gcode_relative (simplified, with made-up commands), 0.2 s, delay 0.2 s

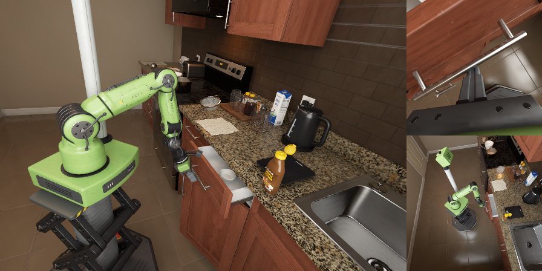R 331 291 796, 45 19 -87, 41 -91 1, 0. Camera 556 -413 1437, -25 84 -48, 93 34 12

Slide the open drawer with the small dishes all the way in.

G91 G1 X26.2 Y25.0 Z-0.9 A1.1 B-1.9 C1.7 S0.0
